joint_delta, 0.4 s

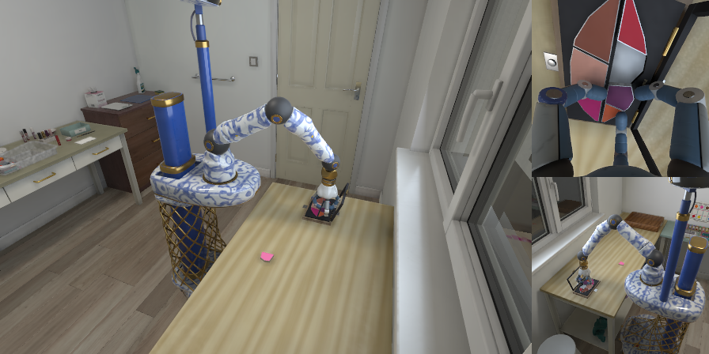R joints 10 53 30 98 -39 39 58, 535 97 20, 0 0 -100, 96 -29 0, 41, tips 0 -29 131, 25 15 133, -23 15 131. Torso joints 548. Base. Camera 670 -979 809, -32 80 -50, 93 36 0

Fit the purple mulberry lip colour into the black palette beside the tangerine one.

R532441517532535521495511t500496502i505502502m495502503 B500500500
